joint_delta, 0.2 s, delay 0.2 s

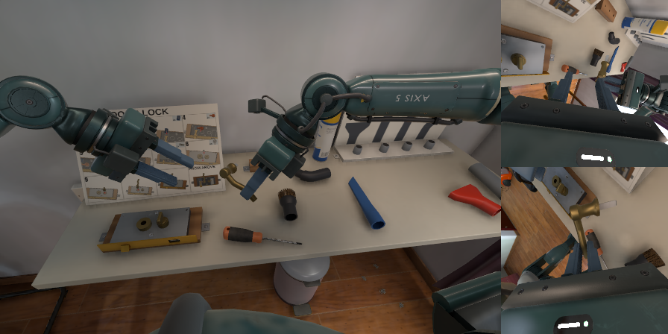R joints 105 53 -101 121 -67 57 13, 382 -88 136, 0 54 -84, 75 -56 -36, 11. L joints 99 47 -94 110 121 -52 54, 430 37 172, 0 -70 -71, 0 -71 70, 44. Torso joints 251. Base. Head -14 41. Camera 111 -21 441, 73 -19 -66, -25 -97 0

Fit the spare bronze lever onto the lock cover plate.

R511442472508514381830489
